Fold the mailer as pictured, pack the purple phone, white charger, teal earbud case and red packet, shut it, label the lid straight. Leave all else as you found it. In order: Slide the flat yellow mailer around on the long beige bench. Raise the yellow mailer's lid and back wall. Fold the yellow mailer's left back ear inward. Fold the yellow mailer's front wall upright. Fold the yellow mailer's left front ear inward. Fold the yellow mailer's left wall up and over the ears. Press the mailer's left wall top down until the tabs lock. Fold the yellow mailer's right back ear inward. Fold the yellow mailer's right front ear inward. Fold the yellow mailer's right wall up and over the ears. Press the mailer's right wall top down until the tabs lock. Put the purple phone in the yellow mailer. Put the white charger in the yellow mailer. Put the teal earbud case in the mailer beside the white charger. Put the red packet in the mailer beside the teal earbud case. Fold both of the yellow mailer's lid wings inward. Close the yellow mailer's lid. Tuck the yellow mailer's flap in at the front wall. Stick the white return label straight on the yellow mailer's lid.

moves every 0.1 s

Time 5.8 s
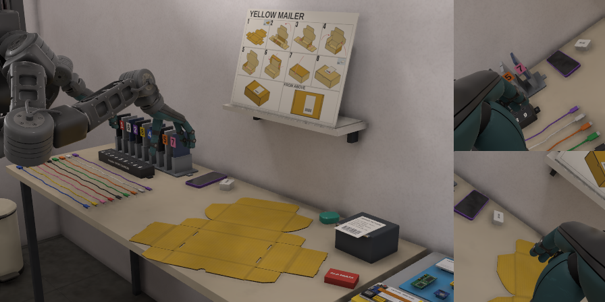C517 R457614636501600500576500565096t515488623i521606624m504606625r487607622e391580543 L394614695501600499425500434096t515512623i521394624m504394625r487393622e312627703

hold
R500497500 L500497500
R500490500e500491500 L500490500e501491500
R500481500e500482500 L500481500e501482500
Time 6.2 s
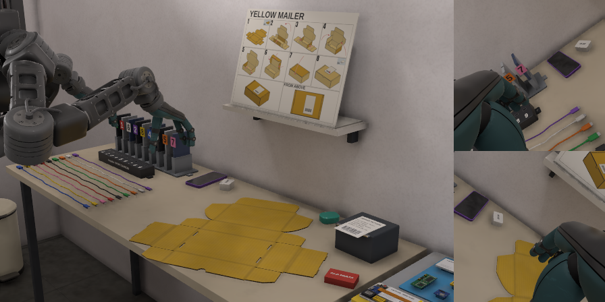C517 R457611636501600500576500565096t515488623i521606624m504606625r487607622e391579543 L394611695501600499425500434096t515512623i521394624m504394625r487393622e312626703

R501475500e501476500 L500475500e501476500
R500474500e501477500 L500474500e502477499
R500476500e501478500 L500476500e502477499
R500481500e499478500 L500482500e497479500
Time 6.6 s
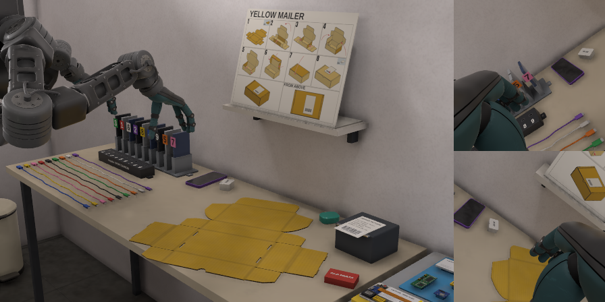C517 R457601635501600500576500565096t515488623i521606624m504606625r487607622e391570543 L394601695501600499425500434096t515512623i521394624m504394625r487393622e313616702

R500491500e498484500 L500491500e495485501
hold
hold
hold
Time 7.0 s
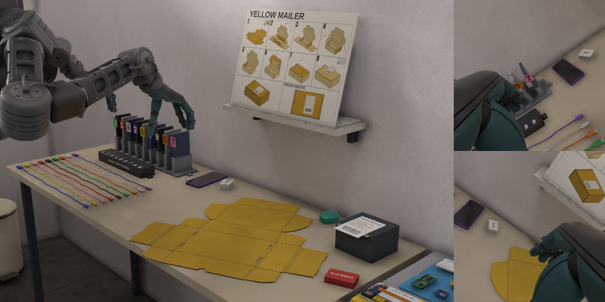C517 R457600635501600500576500565096t515488623i521606624m504606625r487607622e391566543 L394600695501600499425500434096t515512623i521394624m504394625r487393622e311613703

hold
hold
B500499500
B500494500
B500487500
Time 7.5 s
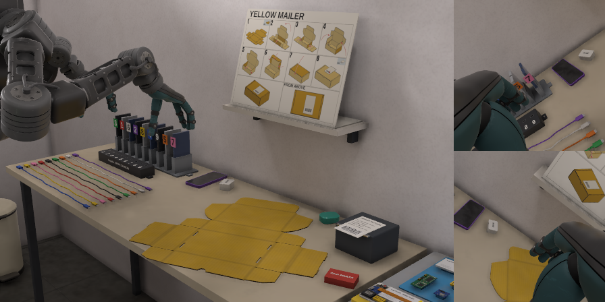C517 R457600635501600500576500565096t515488623i521606624m504606625r487607622e391566543 L395600694501600500425500434096t515512623i521394624m504394625r487393622e312613702

B500479500
B500471499
B500464499
B499457499
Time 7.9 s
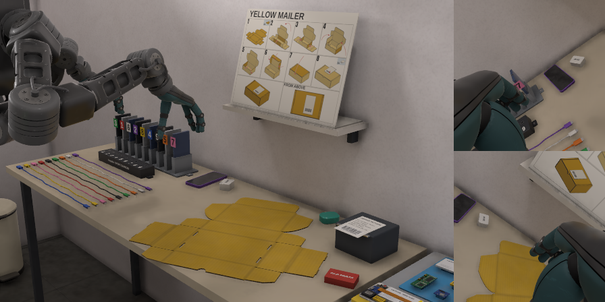C517 R465600625501600500576500565096t515488623i521606624m504606625r487607622e398566535 L403600685501600499425500434096t515512623i521394624m504394625r487393622e319613694

B499451499
B500444499
B500439499
B500434499
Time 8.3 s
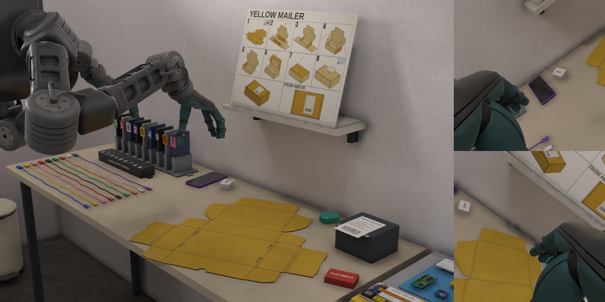C517 R480600608501600500576500565096t515488623i521606624m504606625r487607622e412566518 L418599668501600499424500435096t515512623i521394624m504394625r487393622e333613678

B500431499
B500427498
B500425498
B500423498
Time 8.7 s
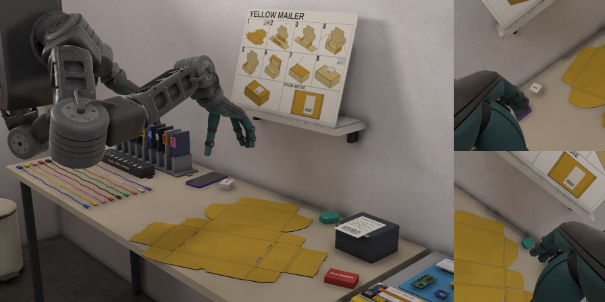C517 R499600585501600500576500565096t515488623i521606624m504606625r487607622e430566496 L437600645501600499424500435096t515512623i521394624m504394625r487393622e352613656

B500422499
B500421499
B500421499
B500423498
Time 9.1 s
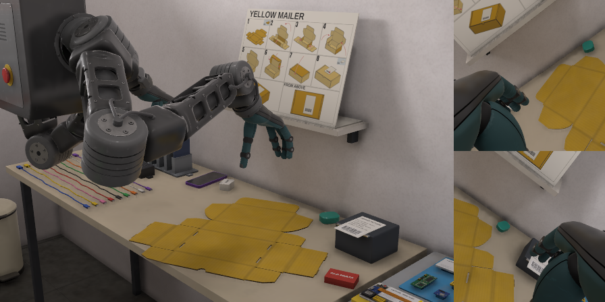C517 R519600560501600500577500564096t515488623i521606624m504606625r487607622e450566472 L458600621501600499424500435096t515512623i521394624m504394625r487393622e373613632

B501425498
B501428498
B500431499
B500435499
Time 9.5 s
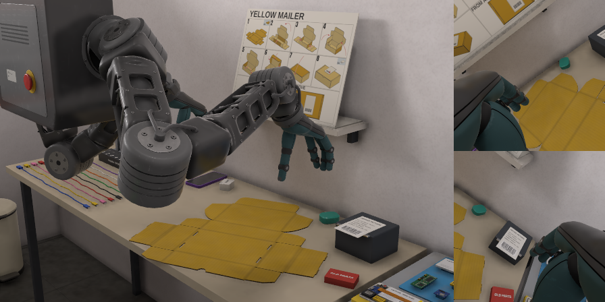C517 R538600538501600500577500564096t515488623i521606624m504606625r487607622e469566450 L476600599501600499424500436096t515512623i521394624m504394625r487393622e392613610

B501440499
B501445499
B500451499
B500458499
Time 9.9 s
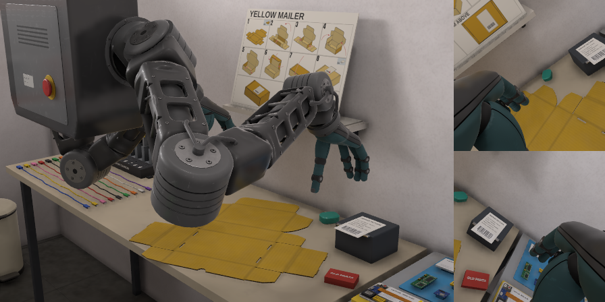C517 R552600521501600500577500564096t515488623i521606624m504606625r487607622e483566432 L491600582501600499423500436096t515512623i521394624m504394625r487393622e407613593

B501465499
B501473500
B500480500
B500488500
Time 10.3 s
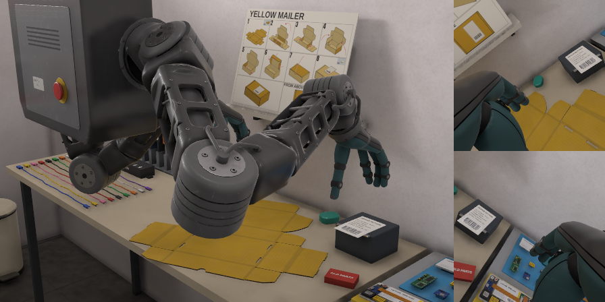C517 R559600513501600500577500564096t515488623i521606624m504606625r487607622e491566423 L497600574501600499423500436096t515512623i521394624m504394625r487393622e415613584

hold
hold
hold
hold
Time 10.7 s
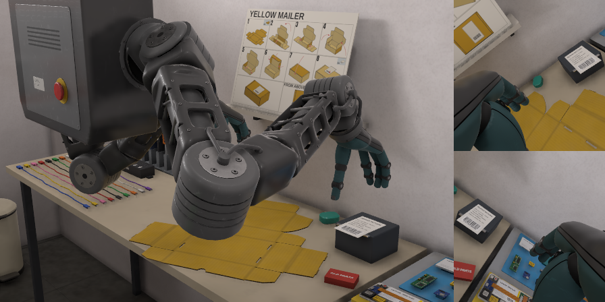C517 R559600513501600500577500564096t515488623i521606624m504606625r487607622e491566422 L497600574501600499423500436096t515512623i521394624m504394625r487393622e415613584

hold
hold
hold
R501503502t500501500i500499500m500499500r500499500 L500504501500499500500t500499500i500501500m500501500r500501500
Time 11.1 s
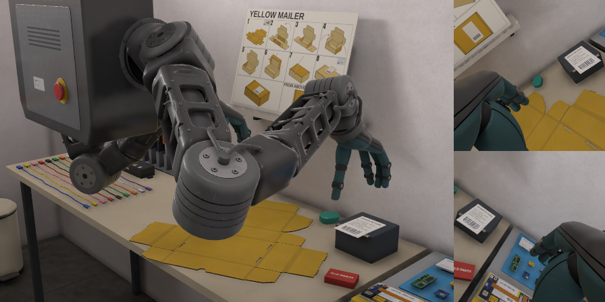C517 R559600513501600500577500564096t515488623i521606624m504606625r487607622e491566422 L498600574501600499423500436096t515512623i521394624m504394625r487393622e415613584

R507517511500497500500t500504501i500498501r500498500e509510507 L500522506500496499500t500497501i500502501r500502500e490503520
R513533521501493501500t500510503i500494502m500496501e522510511 L499542512499492499500t500490503i500506502m500504501e479506530
R516543529501491502500t500499500i500499500m500499500 L497553518499490499500t500499500i500501500m500501500e469506525
R515544530501491501500t500497500i500501500 L494552517499490499500i500499500e464505512
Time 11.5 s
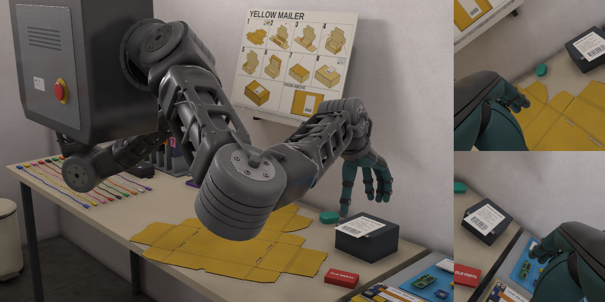C517 R564613522499600500571501570095t515492624i521601626m504604626r488605622e499568425 L497616579502600499431500428094t515507625i521399626m504396626r488395622e408615592

R510542529501492501500 L486547518499491499500t500505499e461503509
R504540532501492501500e536497517 L478541522499491499500e458502511
R497536536501492501500 L468533528499492499500
R491533537502492501500 L462527530500493499500
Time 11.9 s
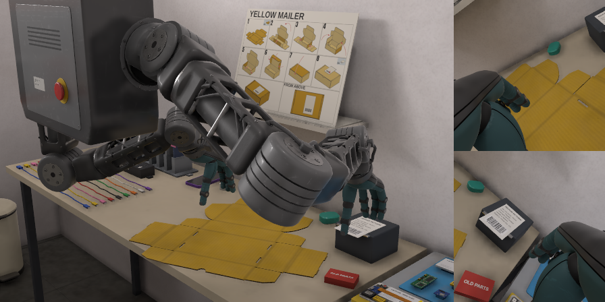C517 R566628535498600501563501578096t515490624i521603625m504605625r488605622e514566432 L488631588503600498440500420096t515511623i521397625m504395625r488395622e392615596

R483530538502492501500 L458524530500493499500
R477529540501492501500 L456523531500493499500
R474527543501492501500 L456523532499493499500e447483520
R474526544501492501500 L456523532499494500500e449479522
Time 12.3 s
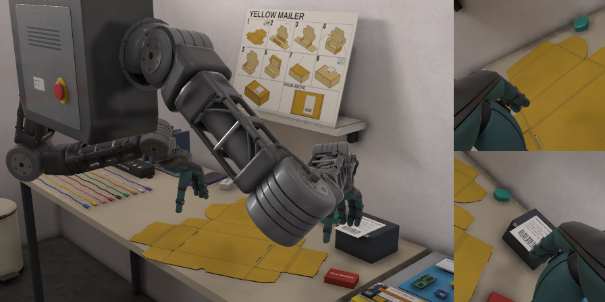C517 R557639552496600502554500584096t515490623i521603625m504605625r488605622e518579442 L471641601505600497448500415096t515511623i521397625m504395625r488395622e370610603

R474526543501493501500 L457523531500494500500e452475521
R474526542501493501500 L457523531500493499500e454471519
R474526541501492501500 L456523531500493499500e456468519
R476524539501493501500 L459522530499494499500e462469518
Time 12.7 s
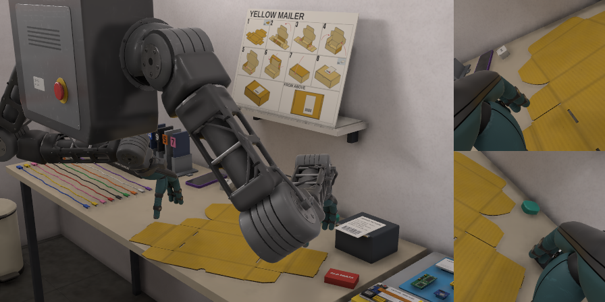C517 R547650569494600503544500590096t515490623i521603625m504605625r488605622e516593456 L454650614506600497456500410096t515511623i521397625m504395625r488395622e352599612

R485516526501495501500 L474514519500496500500e477479512
L490505508500498500500e492492505
R501500499
L501501498
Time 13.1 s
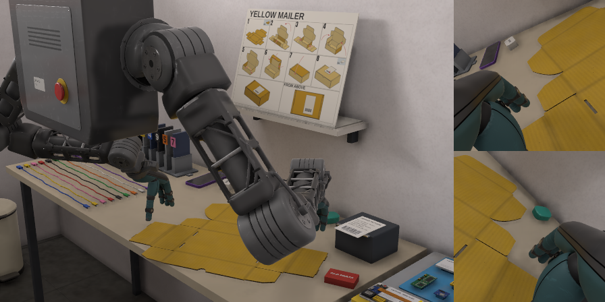C517 R545653573494600503542500591096t515490623i521603625m504605625r488605622e515597462 L450653617507600497458500409096t515511623i521397625m504395625r487395622e346594615

hold
hold
R504511510495500502500 L500511511495500502500
R506522519491500503500 L500521520491500504500
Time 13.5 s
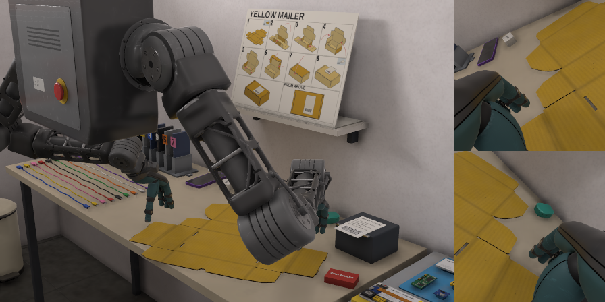C517 R545656575492600499542505591096t515490623i521603625m504605625r488605622e515598464 L449656619505600493458495409096t515511623i521397625m504395625r487395622e346594616

R505524523492500504500 L500524525492499504500
R502520515494500502500 L499520517495499503500
R501518503 L499518504497500501500
R501516499 L500515499
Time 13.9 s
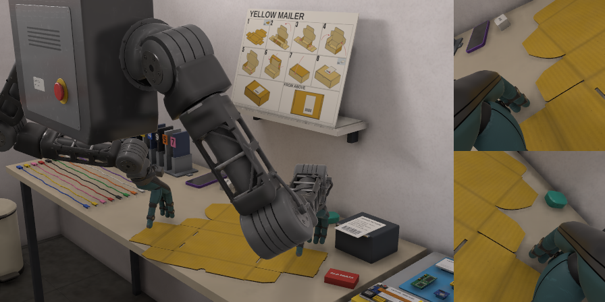C517 R546664580489599492541512590096t515490623i521603625m504605625r488605622e516602475 L449663624501599486459488410096t515511623i521397625m504395625r487395622e348594619

R501514500 L500514500500500500500
R500513500 L499513500
R499508499 L499509499
hold
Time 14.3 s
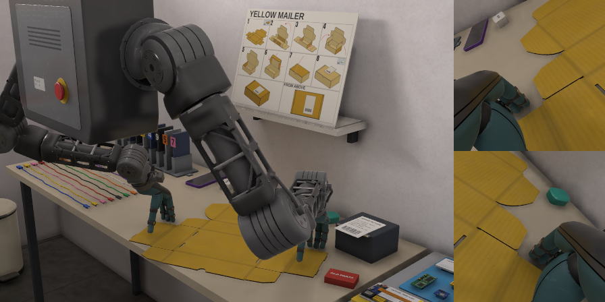C517 R546667580490599493541511590096t515490623i521603625m504603625r488605622e515602476 L449667625502599488459489410096t515511623i521397625m504397625r487395622e348595617

R499504498499500501500
R499504498
Rm500502501 Lm500498501
R494504492m500503501 L494504493
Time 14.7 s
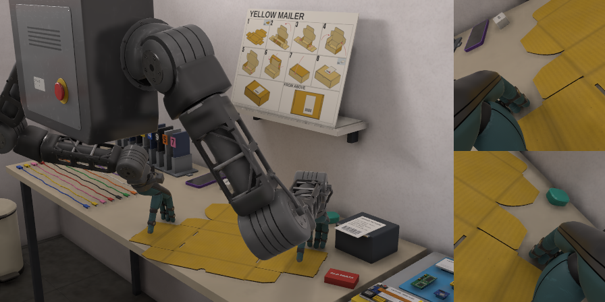C517 R546667580490599493541510590096t515490624i521603625m504603625r488605622e515602476 L449667625502599488459490409096t515511623i521397625m504397625r487395622e348595617

R485503483 L486503484m500497501
R477503474498502501500m500502500 L482502480497502501500m500498501e487489501
R473503469498504502500 L483502482497505501500
R474502469498507502500m501496501 L489502490498507501500m499506502
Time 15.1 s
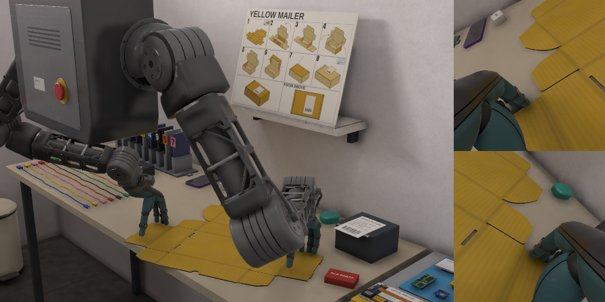C517 R539667572489599494545511589096t515490624i521603625m504610624r488605622e511601467 L444666619501599487455489411096t515511623i521397625m505389624r487395622e344592617

R475502469498509501500m501494501 L494502495498509501500m499507502
R475502469499510501500i500502499m501493501 L496503497498510501500m500508502
R475502469499510501500m500493501 L496503498498510501500i500498500m501509502
R476502469499510501500m500493502 L497503498498510501500m501509501
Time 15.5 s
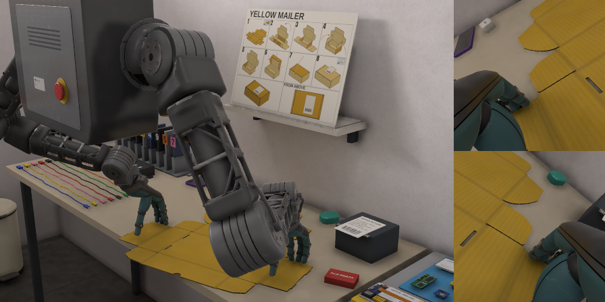C517 R529667561488599495556511582096t515490624i521601626m504606625r488605622e503600456 L443666620499599488444490418096t515511623i521396625m503392625r487395622e343588621

R476502469498510501500 L497503497498510501500m501509501
R475502469498510501500i500505498m500494501 L497503498498510501500m501508501
R474502469498510501500m500494501 L497502498498510501500
R475502469499510501500 L497502498498510501500i500501500m502506501
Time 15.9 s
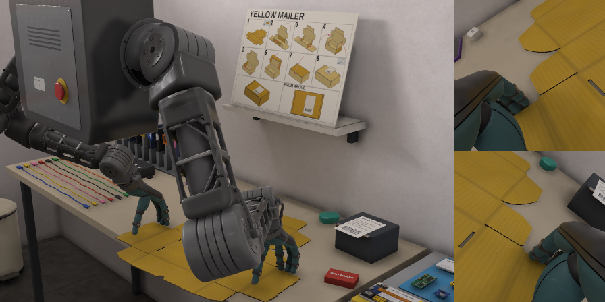C517 R520667550488599496567511574096t515490624i521601626m505605625r488605622e493597446 L442666620497599488434489426096t515511623i521395624m503398625r487395622e342585626

R475502469499510501500i501506498 L497503497498510501500m502504501
R477502470499509501500m499495501 L496503497498510500500
R478502473499508501500i500503499 L494503495498508500500m502501501
R484502480499505501500i500501500 L494503495498506501500
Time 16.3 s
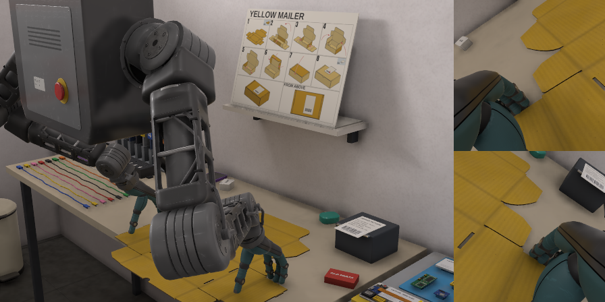C517 R511667540488599499575510566096t515490624i521604625m504603626r488605622e482592438 L441666620497599488426489434096t515511623i521396624m504398625r487395622e342581630

R491502488 Lm501500501
L498503496
Rm499497501
Lm501501501
R500501497t500509501i500493501m499493500r500494500 L500502497t500491501i500507502m500507501r500506500
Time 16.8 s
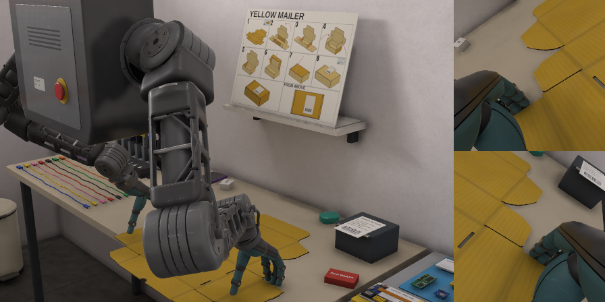C517 R510667539488599499575510565096t515490624i521605625m504603626r488605622e480590437 L441666620496599488425489435096t515511623i521396624m504397625r487395622e341580631

R503495498498501502500t500515501i500486501m500488500r500488500 L505497499t500485501i500516501m500512500r500512500
R506489500t500513500i500487500r500488500 L512490502499501501500r500512500
R500483505500501500500t500511500i500490500m500488500r500488500 L517479508499502498500t500489500i500510500m500511500r500512500
R489483511501501499500t500511500i500489500m500488500r500488500 L519472514500503495500t500488500i500510500m500512500r500512500
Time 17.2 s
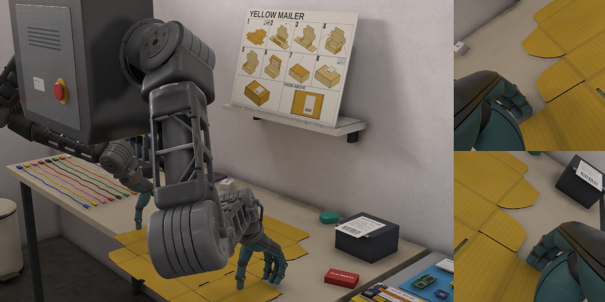C517 R511664538486599497575512565072t515504624i521590626m504592626r488592622e481590437 L443664620495599487424488436071t515496625i521412625m504408625r488408622e343581632

R470490519502501498500t500507500i500490500m500489500r500489500 L523476522501505490500t500494500i500504500m500511500r500511500
R459498525503500498500t500505500i500496500m500495500r500495500 L530485527501507486500t500496500i500504500m500505500r500505500
R455502528503500497500r500497500 L536490531501509483500t500501500r500503500e509495515
R455503528503500497500t500509499i500496499m500498499r500499500 L537491532501509483500t500493499i500505499m500501499
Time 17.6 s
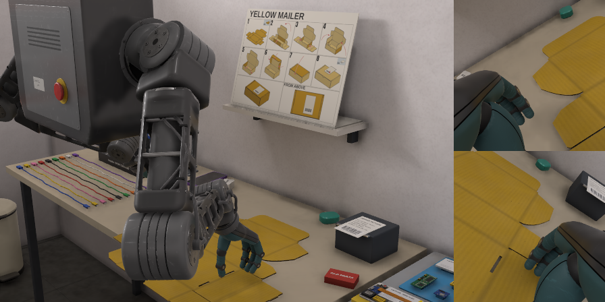C517 R498661548490599501576508564052t515513625i521581626m504581626r488581622e469595442 L457655630512598488418503443054t515488625i521419626m504419626r488419622e345578638

R455503529503500497500t500502500i500498500 L537492531501509482500t500498500i500502500m500502500
R454503528503500498500t500507499i500494499m500496499e467508520 L536493530500509482500t500494500i500504500m500504500
R457503527504500498500t500496500i500501500m500500501 L535494526500510483500t500501500i500499500m500501500
R462505524503500498500 L534494524499510483500
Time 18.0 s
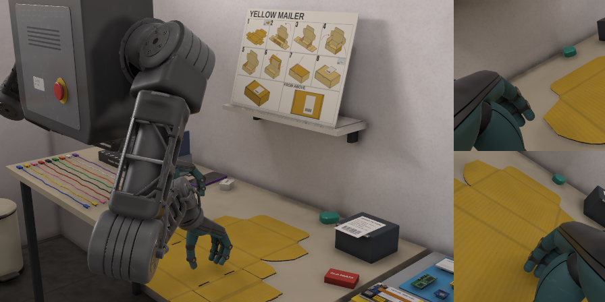C517 R480662559493600505576502564043t515519624i521576625m504578625r488580622e456599451 L472652642533593485414523454046t515483624i521422625m504422625r488420622e351578642

R471508518502500498500m500502500 L532494519498511484500
R481510511 L530495515497512485500
R491513506501500500500 L529495511496512485500
R498514502 L527496508495512486500
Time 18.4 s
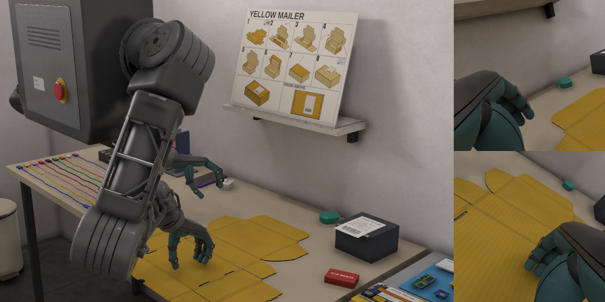C517 R471666565495600507576499565050t515514624i521579625m504580625r488580622e449600456 L485650648549584475414540467050t515485624i521420625m504421625r488420622e361578650

R500510499 L525497504494513487500
L524497502494514487500
Rm500500501 L524498500494515487500
L524498500494515487500
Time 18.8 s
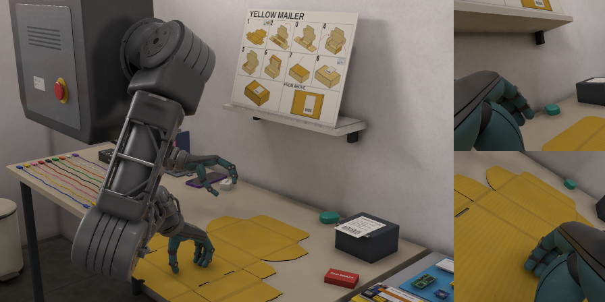C517 R471668565495600508576499564050t515514624i521579625m504579624r488580622e449600456 L496648648557571458418553479050t515485624i521420625m504421625r488420622e375579656

L524498500494514488500
R500502499500500500500 L525498500494514488500
R499502498503500497500m500501501 L525499499494514488500
R498502497506500494500 L526500500494513489500
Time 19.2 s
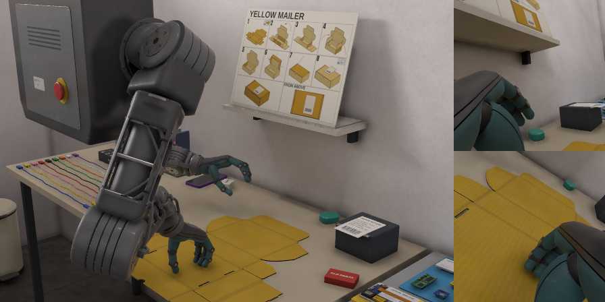C517 R471668566497600509576496564050t515514624i521579625m504579625r488580622e449600456 L506647647558557441425565490050t515486624i521420625m504421625r488420622e392584655

R498503496507500491500m500501501 L527507504496509492500
R498504497507500491500e498495492 L528514507498505495500
R498505497508500491500t500501501 L521513506
R498506497508500491500m500500499
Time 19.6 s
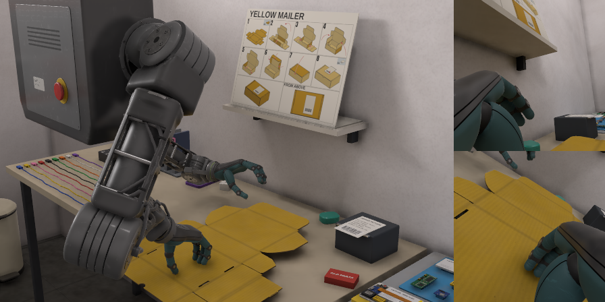C517 R471667565509598519575481563051t515513624i521579625m504579626r488580622e447598452 L516650648556549434430571494050t515486624i521420625m504421625r488420622e413589648

R498507497506500493500 L500502503
hold
hold
hold
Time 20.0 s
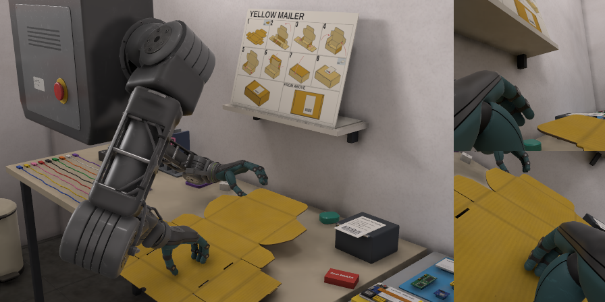C517 R470667565514596524574474562050t515514624i521579625m504580624r488580622e447596451 L516650649556550434430571494050t515486624i521420625m504421625r488420622e414589648

Rm500499501 L500500501
L503502498
L509505490
Rm500499501 L515509483500501500500
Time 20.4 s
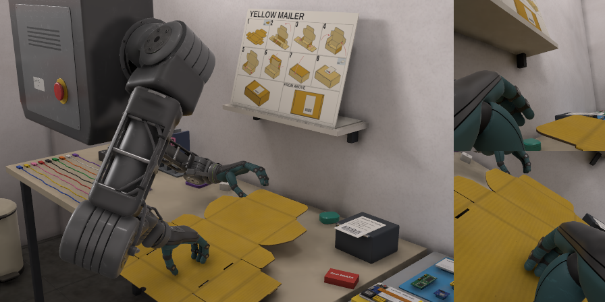C517 R470667565514596523574474562050t514515624i521579625m504580625r488580622e447596451 L518651647556550434430571494050t515486624i521420625m504421625r488420622e415590647

L518511480
R502507500499500500500t501500500 L517508482
R503507501496500504500 L514500487
R504507502493500508500m500498500 L509495492
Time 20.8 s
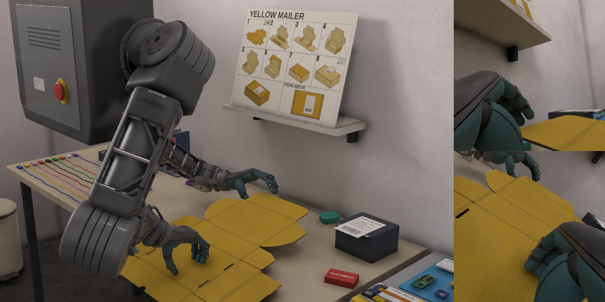C517 R470667565512597521574477563050t515515624i521579625m504580626r488580622e446597452 L524654640556550434430571495050t515486624i521420625m504421625r488420622e422592642

R505506502491500510500 L504494498
R504506502491500510500 L500492498
R503506501492500509500t501500500 L496480496
R502506500493500508500 L492467493
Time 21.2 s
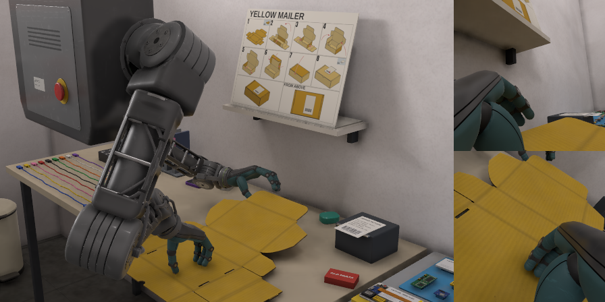C517 R471668566499599510576495565050t515514624i521579625m504579625r488580622e448600455 L525650638556550434430571495050t515486624i521420625m504421625r488420622e417591645

R501506500494500507500t501501500 L486457490t500499500
Rm500500501 L482452484
Rt500501500 L477450478
Rm500502502 L472452474
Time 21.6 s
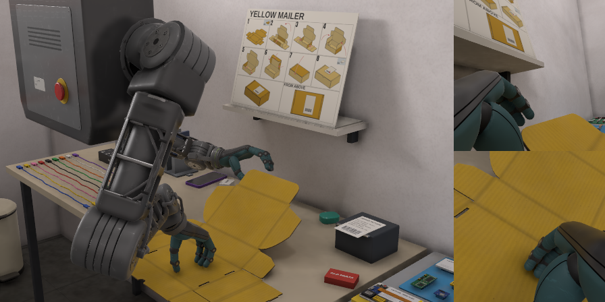C517 R472668566494600506576501565049t516514624i521579625m504577624r488580622e449601457 L518632633556551434430571495051t514487624i521420625m504421625r488420622e397584655

Rt499500500m500503502 L469457470
L466465465499501501500
Rm500504503 L465477459500501502500
R498505497 L464490454500501503500t502498500
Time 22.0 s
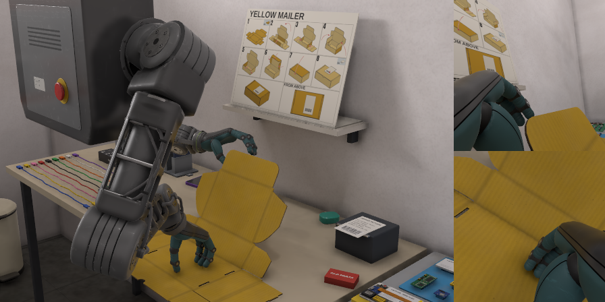C517 R472668566494600506576501565049t515514624i521579625m504577624r488580622e448601457 L504618621555552434429570495050t514486624i521420625m504421625r488420622e380576658

Rm500505503 L464503451500502504500
L464513451501502503500t502500501
Rm500505503 L467522455503502502500
Rm500506503 L470531459504503501500
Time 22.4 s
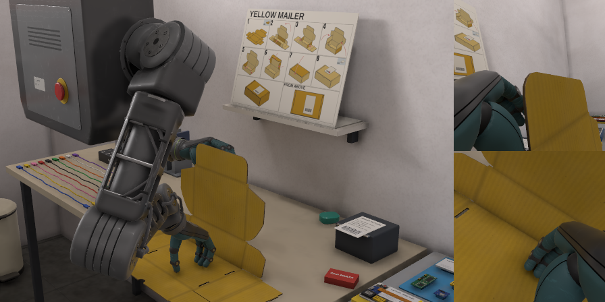C517 R472668566494600506576501565049t515514624i521579625m504578625r488580622e448601457 L490622603551555434426567498049t515485625i521420625m504421625r488420622e369577655

L473537465505503500500t501501500
L476538471505502499500
Rm500507502 L478536476506501499500
L479534480506501498500
